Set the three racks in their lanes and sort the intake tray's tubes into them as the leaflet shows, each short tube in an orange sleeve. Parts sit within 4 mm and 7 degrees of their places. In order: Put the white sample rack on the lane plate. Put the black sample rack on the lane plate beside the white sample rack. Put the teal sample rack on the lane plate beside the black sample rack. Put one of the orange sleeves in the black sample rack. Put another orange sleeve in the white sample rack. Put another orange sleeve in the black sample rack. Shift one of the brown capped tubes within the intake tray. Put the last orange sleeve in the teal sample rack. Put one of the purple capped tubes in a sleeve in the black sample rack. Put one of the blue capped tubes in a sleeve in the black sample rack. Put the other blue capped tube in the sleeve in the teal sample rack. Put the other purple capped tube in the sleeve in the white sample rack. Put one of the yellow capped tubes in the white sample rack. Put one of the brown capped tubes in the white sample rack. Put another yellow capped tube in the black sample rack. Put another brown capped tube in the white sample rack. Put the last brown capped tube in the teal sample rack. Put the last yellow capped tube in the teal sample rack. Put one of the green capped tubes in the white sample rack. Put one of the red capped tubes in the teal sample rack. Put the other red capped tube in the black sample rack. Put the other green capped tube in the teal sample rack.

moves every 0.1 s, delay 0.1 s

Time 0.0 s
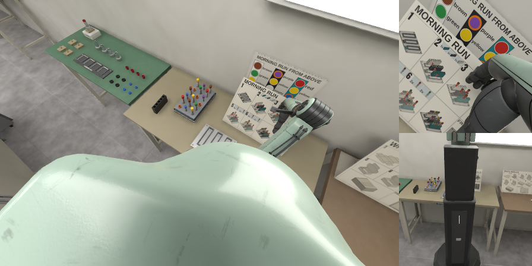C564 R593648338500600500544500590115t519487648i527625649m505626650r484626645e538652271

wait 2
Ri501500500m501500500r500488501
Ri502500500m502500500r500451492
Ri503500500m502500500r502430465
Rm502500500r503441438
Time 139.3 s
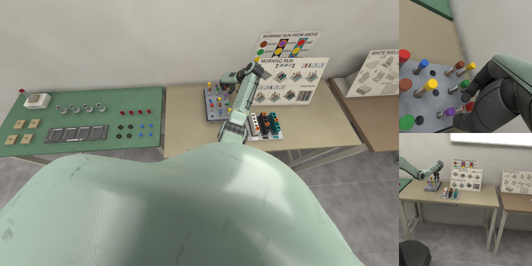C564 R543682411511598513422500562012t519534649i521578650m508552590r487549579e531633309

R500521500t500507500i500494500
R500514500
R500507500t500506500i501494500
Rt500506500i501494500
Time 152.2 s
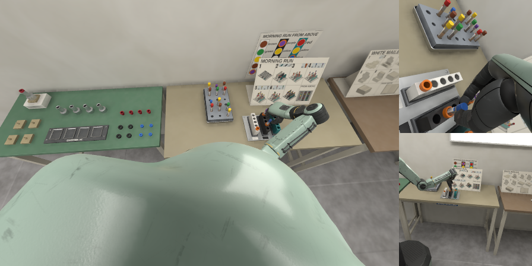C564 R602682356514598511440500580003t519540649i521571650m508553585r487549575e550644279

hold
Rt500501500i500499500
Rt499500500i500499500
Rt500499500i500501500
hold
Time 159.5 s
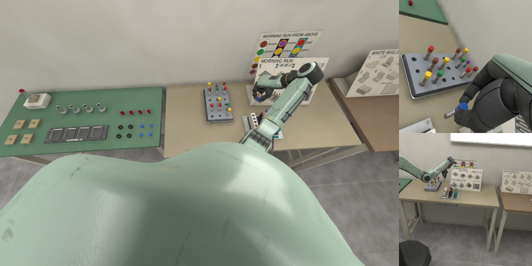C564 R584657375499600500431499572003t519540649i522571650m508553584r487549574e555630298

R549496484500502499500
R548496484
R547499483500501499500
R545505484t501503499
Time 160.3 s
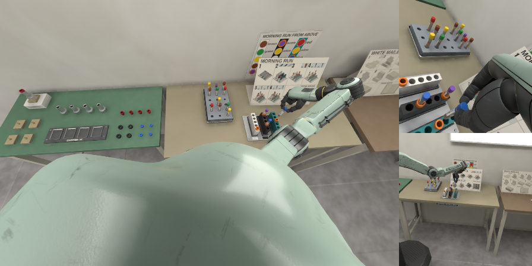C564 R618665364499600500433499574003t520540649i522571650m508553584r487549574e573615294

R500512500
hold
hold
hold
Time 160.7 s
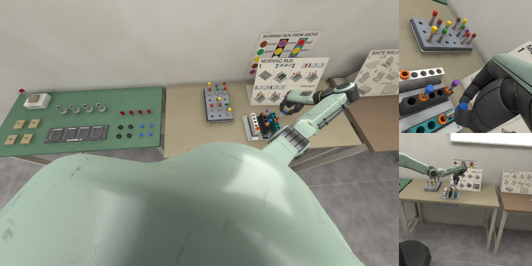C564 R618670364500600500433500574003t520540649i522571650m508553584r487549574e573615294

R500504500
R501508501
R501511500
R500513500
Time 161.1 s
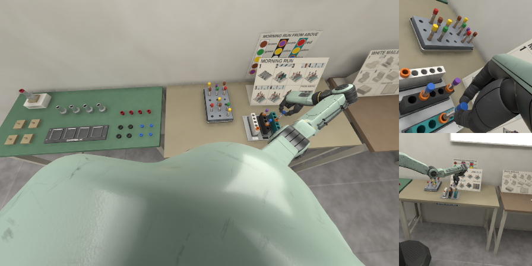C564 R619672364500600500433500574003t520540649i522571650m508553584r487549574e573615294

R499516500
R499518500
R499516500
R500512500
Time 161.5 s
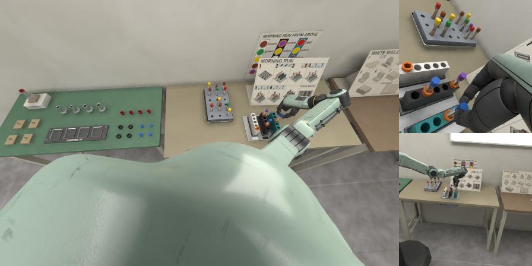C564 R618680364500600500433500574003t520540649i522571650m508553584r487549574e574615294

R500507500
hold
hold
hold
Rt501502500i500498500
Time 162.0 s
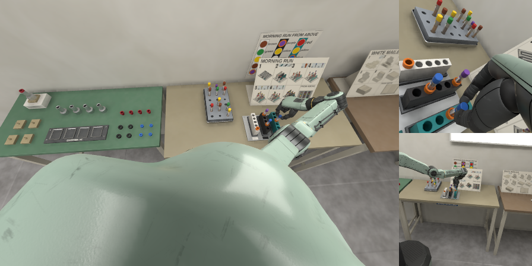C564 R618682364500600500433500574003t520540649i522571650m508553584r487549574e574615294

Rt501500500i500499500
Rt500499500i500501500
hold
Rt500499500i500501500
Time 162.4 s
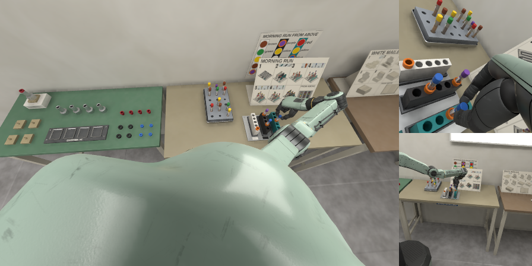C564 R618682364500600500433500574005t520539649i522572651m508553584r487549574e574615294

Rt500499500i500502500
Rt500495500i500505500
Ri499506500m500500503r500499503
Rt500497500r500499504
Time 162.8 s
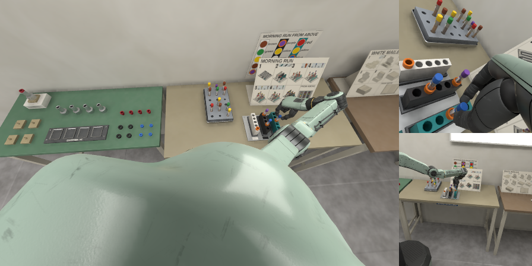C564 R618682364500600500433500574009t520536649i522575651m508553584r487549574e574615294

Rr500499504
Rm500500503
hold
R500494500r500500501
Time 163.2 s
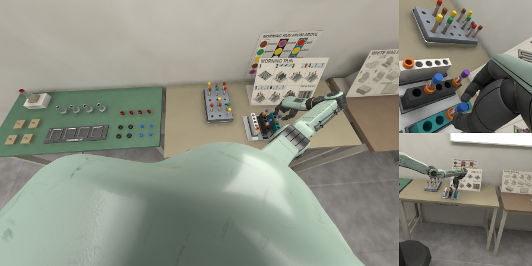C564 R618682364500600500433500574013t520534649i521578651m508553588r487548579e574615294

R500483500
R498474501500501500500m500500501
R495470503500502500500
R488475510500505500500
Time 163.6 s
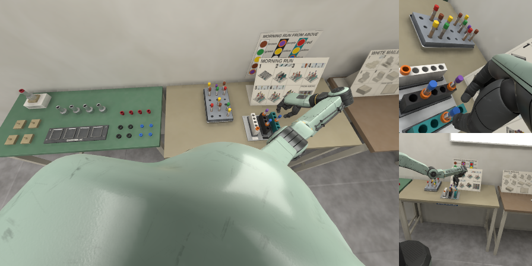C564 R618673364500600500434500575013t520534649i521578651m508553589r487548580e573616294

R476487518500510499500
R465498525501513499500
R460502529501516499500
R459503531501517498500
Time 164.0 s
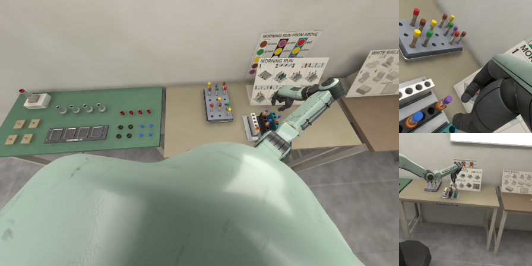C564 R607668373502600501447500585013t520534649i521578651m508553590r487548580e564626294

R458503531501517498500
R458503531501517498500
R459503531502517498500
R459503530501516498500
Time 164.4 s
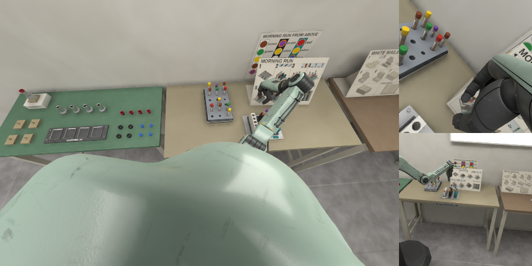C564 R586670388506600501475500597013t520534649i521578651m508553590r487548580e545638295

R458503530501516498500
R458503531501517497500
R459503531501517497500
R459502531500517497500
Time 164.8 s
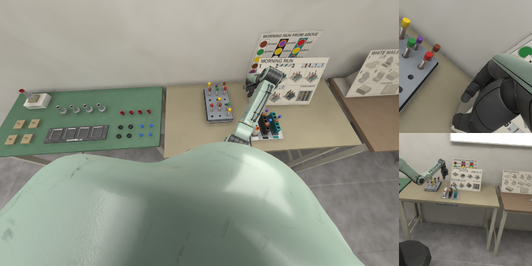C564 R568671402509600500501500600013t520534649i521578651m508553590r487548580e531641299

R459503531500517497500
R459502532500517497500
R459503531500516497500
R459502531500516497500
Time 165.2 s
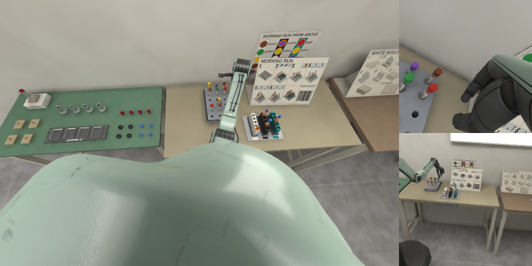C564 R553672414512599496524501597013t520534649i521578651m508553590r487548580e523639305

R458503531500517498500
R461502530500516498500
R465503527499514498500
R473506521499511498500
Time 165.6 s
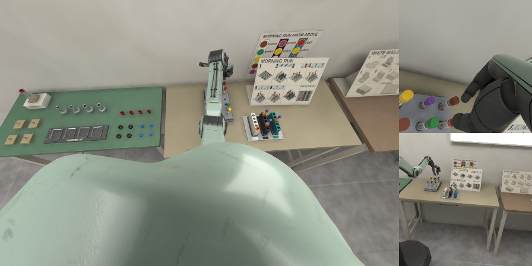C564 R534673429514599492549501587013t520534649i521578651m508553590r487548580e509628320

R484510512500507499500
R493511505500503499500
R499506501
hold
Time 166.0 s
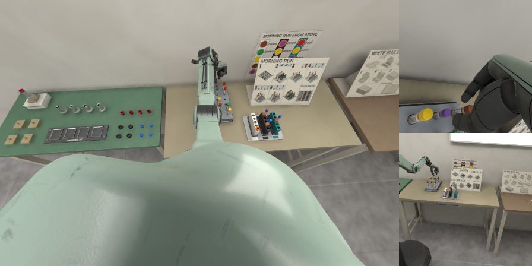C564 R529677432515598490555500584013t520534649i521578651m508553590r487548580e506623324

hold
hold
R500508500500500501500
R501516499
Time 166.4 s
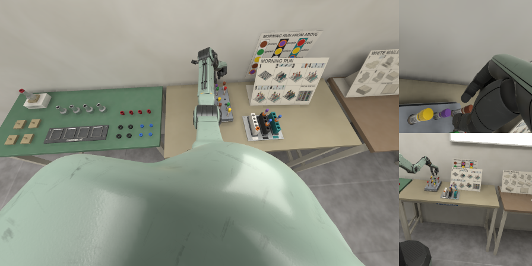C564 R529677432515598490555500584013t520534649i521578651m508553590r487548580e506623324

R501522499
R500525500t499503500i500496500
R500521500t500506500i501493500
R500515500t500506500i501492500
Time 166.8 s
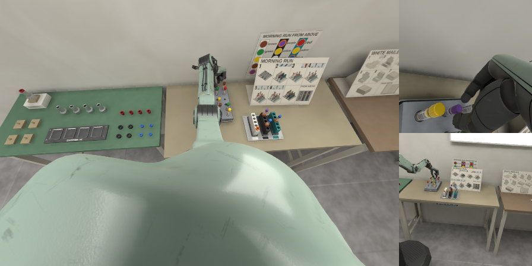C564 R529688432514598490555501584008t519537649i521575651m508553590r487548580e506623324

R500507500t500506500i501492500
Rt500505500i501492500
R500500499t500504499i500495498m500500499r500500499
Rm500500497r500501497
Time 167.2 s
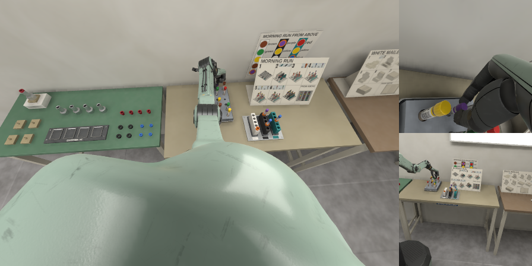C564 R529690432514599490555500584003t519539650i522570652m508553590r487548580e506622325

Rm500500496r500500497
Rm500500496r500500497
R500498500r500500498
R500490500
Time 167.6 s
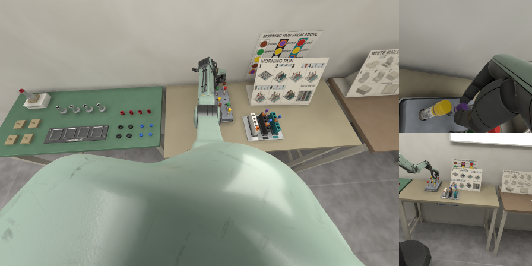C564 R529690432514598490555501584003t519540649i521570651m508553585r487548576e506623324

R500481500
R500473500
R500469500
R501461500
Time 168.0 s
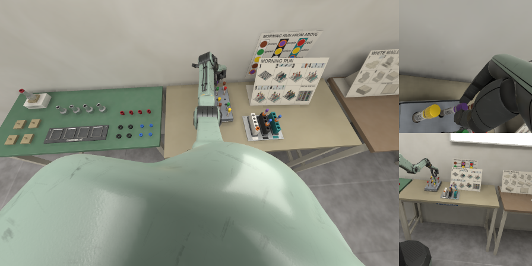C564 R529679432514599491555500584003t519540649i521570650m508553585r487549575e506624323

R502455498
R507458491
R514468481
R522484470
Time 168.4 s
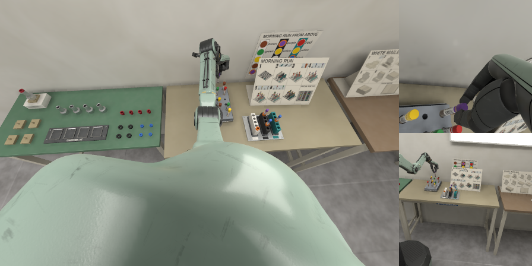C564 R532662428514599491555500584003t519540649i521570650m508553585r487549575e508626322

R527497461
R530504457
R530506457
R530506458
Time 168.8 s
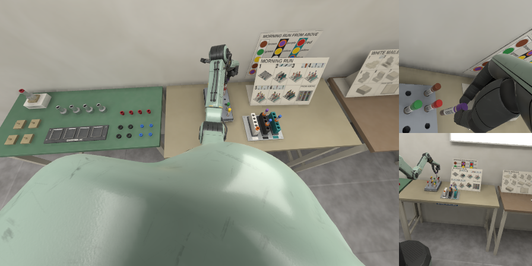C564 R544662410514599491555500584003t519540649i521570650m508553585r487549575e513638309

R530506457
R530506457
R531507457
R531507458
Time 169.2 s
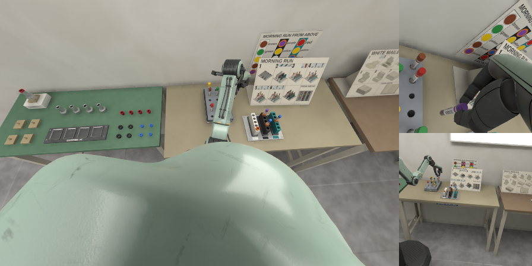C564 R555664393514599491554500584003t519540649i521570650m508553585r487549575e516645298

R530506458
R529506457
R529506457
R530505458
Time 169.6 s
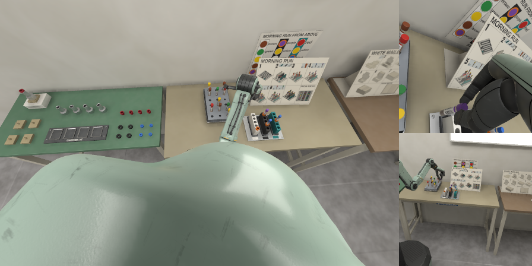C564 R568666374514599491555500584003t519540649i521570650m508553585r487549575e520652285

R530505458
R528506459
R526505463
R520503472
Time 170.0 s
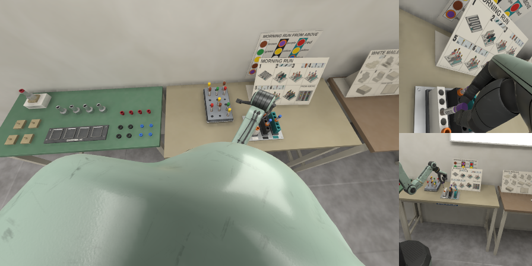C564 R582669354514599491555500584003t519540649i521570650m508553585r487549575e522657271

R513502481
R506502490
R502501497
hold
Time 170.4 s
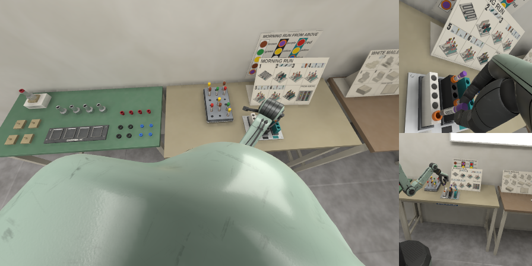C564 R586669349514599490555500584003t519540649i521570650m508553585r487549575e522658268

hold
R500504500
R500508499
R500511499
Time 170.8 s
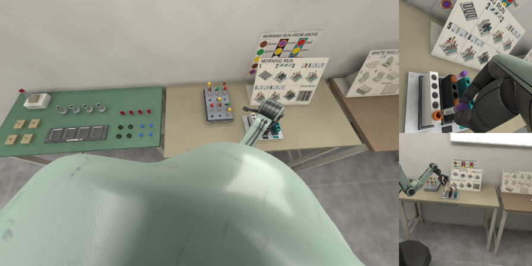C564 R586671349514599490555501584003t519540649i521570650m508553585r487549575e521658267

R500513500
R501516501
R501518501
R500516501
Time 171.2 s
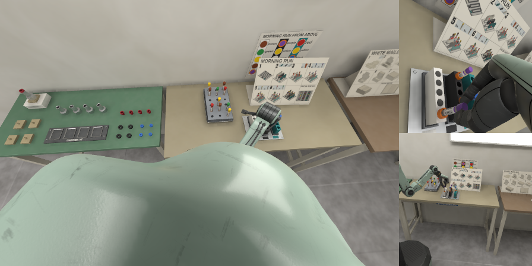C564 R586678349514598490555501584003t519540649i521570650m508553585r487549575e520659265

R500512501501500499500
hold
hold
R500500500
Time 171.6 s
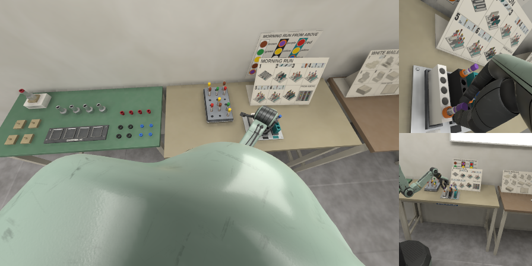C564 R587681349515598490555500584003t519540649i521570650m508553585r487549575e519659264

hold
Rt501503499i500497499m500500499r500500499
Rt500501500i500499500
Rt500499500i500501500m500500501r500500501
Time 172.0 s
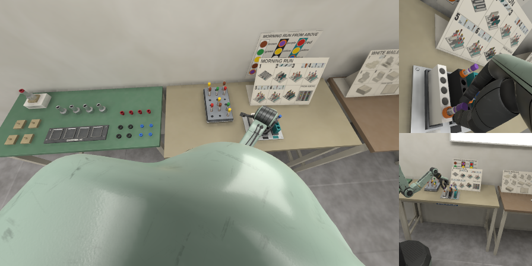C564 R586681349515598491555500584003t519540649i521571651m508553584r487549575e519659264

Rm500500501r500500501
Rt500499500i500501500
Rt500499500i500501500
Rt500497500i499503500
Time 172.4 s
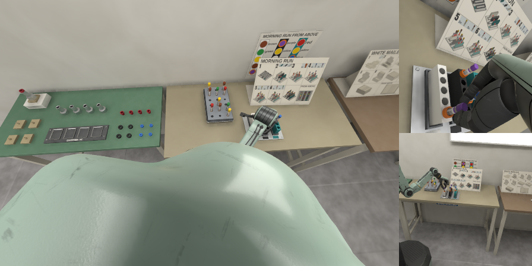C564 R587681349515598491555500584005t519538649i521572651m508553585r487549575e519659264

Rt500495500i499506500m500500501r500500501
Rt500497500m500500502r500500503
Rm500500503
Rt501500499r500500503
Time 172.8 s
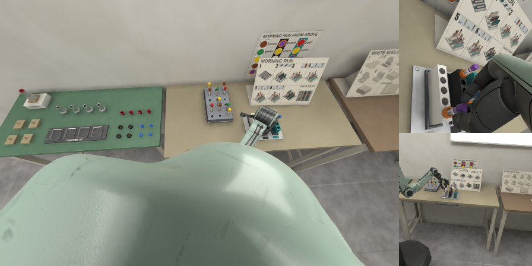C564 R587681349515598491555500584012t519534649i520577651m508553586r487549577e519659264

Rm499500502
hold
Ri500500499m500500501
R500498500t500499500i500501499m500500501
R500488500
R499478501
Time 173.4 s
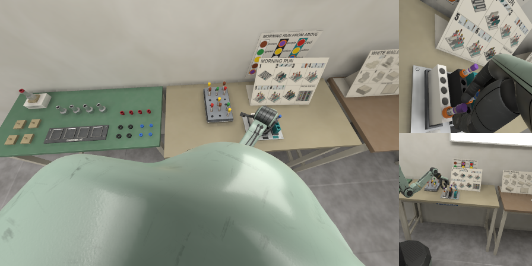C564 R586681349515598491555500584012t519534648i521578650m508553589r487549580e519659264

R493472505500503501500
R486471510500506502500
R475482518501509503500
R465495526503513504500
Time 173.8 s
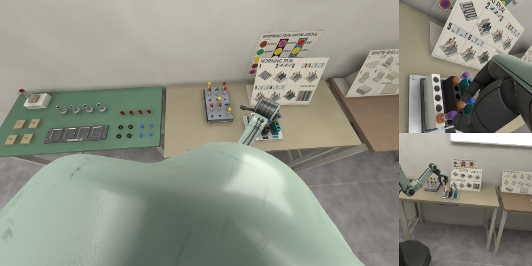C564 R582669352513599491560500580013t519534648i521578650m508553590r487549580e520657271

R459502529503515504500
R458503529503516503500
R458503530504516503500
R459504529504515504500
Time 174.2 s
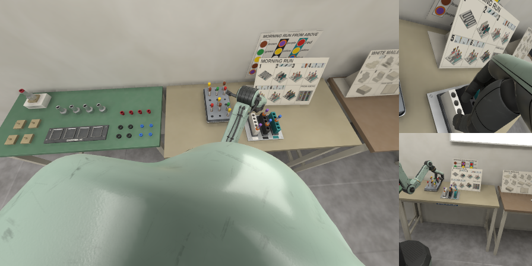C564 R566669363506600493575500566013t519534648i521578650m508553590r487549580e516656275

R462504527504514503500
R466505524504512502500
R477510516503508502500
R489513507501504502500
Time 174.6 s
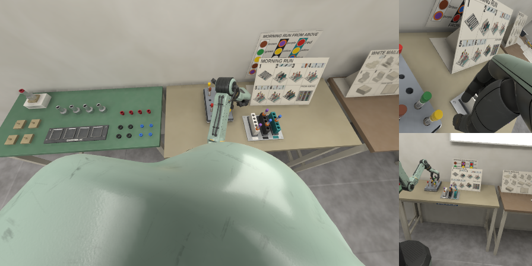C564 R548672377501600499588499547013t519533648i521578650m508553590r487549580e510654283

R497509502
hold
R500500500
hold
